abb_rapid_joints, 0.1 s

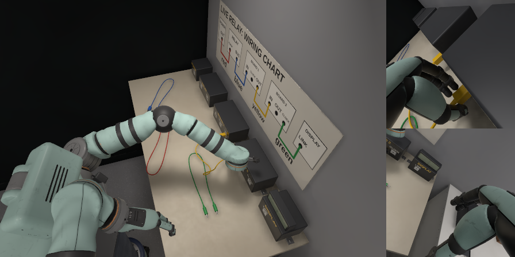R joints 148 58 -70 114 -120 124 -133, 403 -40 338, 0 0 -100, 100 0 0, 81, tips 13 -10 103, 18 89 104, 3 90 105. L joints 122 48 -129 64 -117 104 -76, 661 360 41, 9 11 -99, 21 -97 -9, 26, tips 13 -20 104, 18 -58 105, 4 -58 105. Torso joints 121. Base. Camera 510 -229 926, -1 65 -76, 100 1 -1
T_ROB_R: MoveAbsJ [147.9,57.8,-69.7,113.8,-119.6,123.6,-133.0], vmax, fine, tool0;
T_ROB_R: g_MoveTo 80.6;
T_ROB_R: Set_thumb [12.6,-10.3,103.3];
T_ROB_R: Set_index [17.8,89.0,104.3];
T_ROB_R: Set_middle [3.4,89.6,105.3];
T_ROB_L: MoveAbsJ [121.9,48.0,-128.9,64.0,-116.5,103.7,-75.6], vmax, fine, tool0;
T_ROB_L: g_MoveTo 25.8;
T_ROB_L: Set_thumb [12.6,-19.9,104.4];
T_ROB_L: Set_index [17.8,-58.3,105.1];
T_ROB_L: Set_middle [3.6,-58.2,105.2];
Set_torso [121.5];
Set_base [0.0,0.0,0.0];

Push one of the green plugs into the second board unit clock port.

T_ROB_L: MoveAbsJ [122.3,48.2,-129.0,64.4,-116.6,103.9,-75.7], vmax, fine, tool0;
T_ROB_L: g_MoveTo 24.4;
T_ROB_L: Set_thumb [12.5,-20.4,104.4];
T_ROB_L: Set_index [17.7,-57.7,105.1];
T_ROB_L: Set_middle [3.8,-58.0,105.3];
